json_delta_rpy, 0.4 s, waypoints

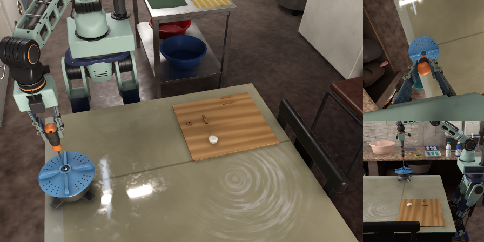R 631 -162 289, -5 1 -100, 0 100 1, 31. Base. Camera 1370 12 1009, -68 20 -71, 26 96 2

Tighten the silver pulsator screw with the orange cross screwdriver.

{"arm": {"position": {"x": -0.8, "y": -0.5, "z": -0.1}, "rotation": {"roll": 0.2, "pitch": 0.4, "yaw": 51.4}, "grip": 0.00}, "base": {"forward": -0.1, "left": -0.1, "turn_left": 0.0}}
